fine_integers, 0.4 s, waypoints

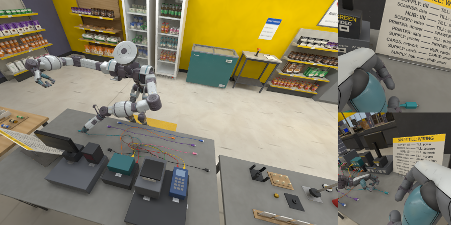R 564 -558 306, -21 73 -65, 96 27 0, 10, tips 24 36 133, 26 80 135, 9 54 92. L 778 -166 61, 5 -71 -70, -100 -8 0, 7, tips 24 -39 133, 26 -78 135, 9 -54 93. Base. Camera 1386 665 1013, -74 -10 -67, -21 97 9
56353,-55789,30644,-14295,-18872,-6563,1037,2425,3626,13284,2600,7990,13485,893,5417,9224,77789,-16589,6110,18262,-16946,7705,678,2415,-3877,13283,2623,-7772,13511,876,-5417,9278,0,0,0

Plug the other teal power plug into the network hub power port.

56363,-55718,30640,-14372,-18779,-6611,1027,2431,3636,13284,2627,8063,13453,893,5419,9235,77903,-17638,4413,18169,-16924,7719,697,2338,-3856,13281,2625,-7836,13480,876,-5444,9264,22,48,1
